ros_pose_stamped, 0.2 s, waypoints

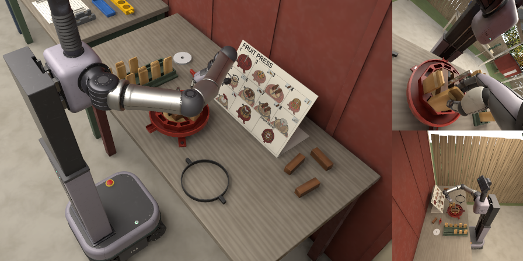R 448 -184 176, 0 0 -100, -81 59 0, 11, tips 13 27 105, 20 50 106, 5 51 105, -8 36 47. Base. Camera -221 -1059 1245, 38 52 -77, 81 -59 0
pose: {position: {x: 0.4476, y: -0.1839, z: 0.1761}, orientation: {x: 0.452, y: -0.892, z: 0.000, w: 0.001}}
gripper: {position: 0.0108}
thumb: {thumb_x: 0.0125, thumb_y: 0.0275, thumb_z: 0.1045}
index: {index_x: 0.0202, index_y: 0.0505, index_z: 0.1057}
middle: {middle_x: 0.0047, middle_y: 0.0513, middle_z: 0.1050}
ring: {ring_x: -0.0084, ring_y: 0.0361, ring_z: 0.0468}
base: {forward: 0.0000, left: 0.0000, turn_left: 0.000}

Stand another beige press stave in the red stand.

pose: {position: {x: 0.4423, y: -0.1811, z: 0.1697}, orientation: {x: 0.442, y: -0.897, z: 0.001, w: 0.005}}
gripper: {position: 0.0000}
thumb: {thumb_x: 0.0148, thumb_y: 0.0452, thumb_z: 0.0980}
index: {index_x: 0.0181, index_y: 0.0393, index_z: 0.1017}
middle: {middle_x: 0.0046, middle_y: 0.0444, middle_z: 0.1022}
ring: {ring_x: -0.0083, ring_y: 0.0352, ring_z: 0.0475}
base: {forward: -0.0002, left: 0.0009, turn_left: 0.001}
